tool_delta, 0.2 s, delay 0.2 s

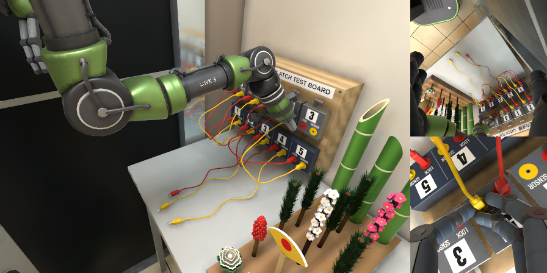R 250 343 600, 52 65 55, -30 -47 83, 5, tips 0 -13 143, 12 17 146, -12 2 141. L -343 147 573, 21 97 9, 21 -14 97, 126, tips 0 75 145, 12 -74 147, -12 -74 147. Base. Camera 1370, 0 56 83, 100 0 0

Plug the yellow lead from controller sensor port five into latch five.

R500500500500500500516t500495502i500501500m500522506 L500500500
